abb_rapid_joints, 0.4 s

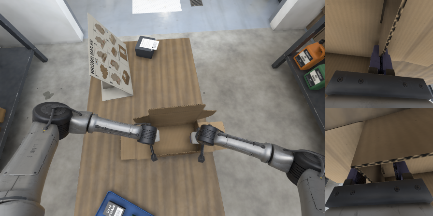R joints 40 41 -88 105 39 -69 65, 373 -174 826, 9 2 -100, -13 99 1, 55. L joints 59 25 -112 105 43 -68 105, 364 75 844, 13 1 -99, -13 99 0, 3. Torso joints 493. Base. Head 3 68. Camera 218 4 1618, 38 2 -93, 6 -100 0
T_ROB_R: MoveAbsJ [40.0,41.1,-87.7,105.0,39.5,-69.3,65.1], vmax, fine, tool0;
T_ROB_R: g_MoveTo 55.0;
T_ROB_L: MoveAbsJ [59.2,24.8,-112.4,104.7,42.6,-68.5,104.8], vmax, fine, tool0;
T_ROB_L: g_MoveTo 2.7;
Set_torso [493.5];
Set_base [0.0,0.0,0.0];
Set_head [3.3,67.8];

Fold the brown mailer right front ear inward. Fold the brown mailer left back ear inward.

T_ROB_R: MoveAbsJ [39.5,41.2,-87.8,104.7,38.2,-68.6,65.4], vmax, fine, tool0;
T_ROB_L: MoveAbsJ [58.7,24.3,-112.9,104.0,42.5,-67.8,104.1], vmax, fine, tool0;
T_ROB_L: g_MoveTo 3.9;
Set_torso [492.5];
Set_base [0.1,0.0,0.0];
